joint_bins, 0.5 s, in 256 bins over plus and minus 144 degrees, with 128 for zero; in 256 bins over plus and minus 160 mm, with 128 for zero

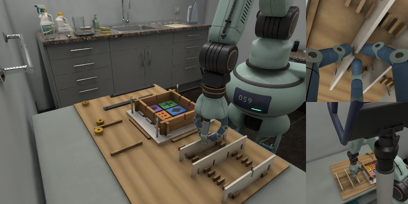R joints 1 34 116 1 23 -77, 425 -4 61, 0 0 -100, 25 97 0, 19, tips 0 -18 146, 15 8 145, -15 8 145. Torso joints 291. Base. Camera 900 217 446, -64 -61 -46, -69 73 -1

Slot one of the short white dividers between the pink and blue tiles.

128 128 128 128 128 128 0 128 133 127 123 125 127 134 125 126 128 128 128 128
